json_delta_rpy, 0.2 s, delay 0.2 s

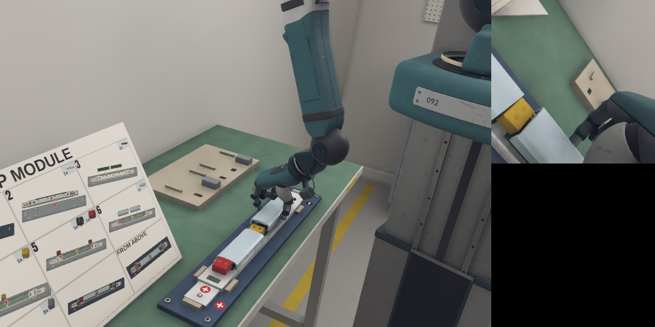R 54 -348 51, -20 -6 -98, 24 -97 1, 28, tips 15 16 124, 15 73 125, 6 44 64. Base. Camera 818 180 606, -70 -57 -43, -66 75 9

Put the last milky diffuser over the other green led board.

{"arm": {"grip": 0.13, "thumb": {"thumb_x": -1.3, "thumb_y": 0.6, "thumb_z": 0.0}, "middle": {"middle_x": 0.0, "middle_y": 1.0, "middle_z": -0.9}}}
